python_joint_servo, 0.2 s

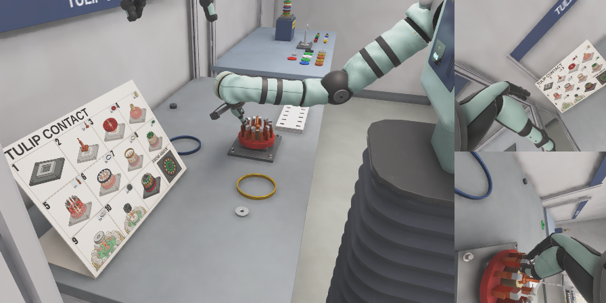R joints 41 2 -10 58 17 -139 113, 501 -253 101, -39 -28 -88, 50 -87 5, 0, tips 13 31 104, 14 48 105, 6 38 52. L joints 91 82 -58 110 116 -106 91, 466 278 500, 0 0 -100, -99 -14 0, 81, tips 13 10 103, 18 -89 104, 3 -89 105. Torso joints 400. Base. Camera 266 684 563, 25 -82 -51, -95 -30 1
right.servo_j([0.717, 0.028, -0.169, 1.019, 0.297, -2.425, 1.973])
right.gripper.move(0.000)
right.move_thumb(0.013, 0.031, 0.104)
right.move_index(0.014, 0.048, 0.105)
right.move_middle(0.006, 0.038, 0.052)
left.servo_j([1.585, 1.430, -1.004, 1.927, 2.019, -1.852, 1.594])
left.gripper.move(0.081)
left.move_thumb(0.013, 0.010, 0.103)
left.move_index(0.018, -0.089, 0.104)
left.move_middle(0.003, -0.089, 0.105)
torso.move(0.400)
base.move(0.000, 0.000, 0.000)

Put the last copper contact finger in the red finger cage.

right.servo_j([0.716, 0.032, -0.178, 1.002, 0.295, -2.402, 1.973])
right.move_thumb(0.015, 0.040, 0.101)
right.move_index(0.015, 0.039, 0.102)
